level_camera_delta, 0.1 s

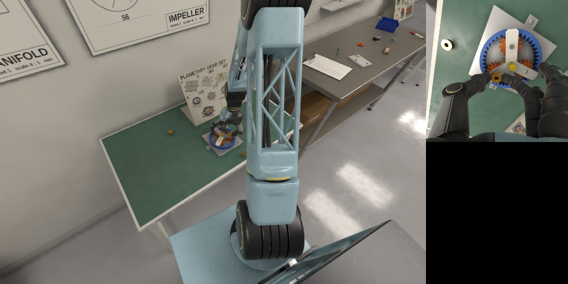R 92 802 682, -1 100 2, -85 -2 52, 19, tips 0 -24 175, 30 94 176, 0 19 177, -30 95 176. Camera 868, 0 79 61, 100 0 0

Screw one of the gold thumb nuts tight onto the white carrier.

R500502500500504500485t500509497i500500500m500488496r500501500
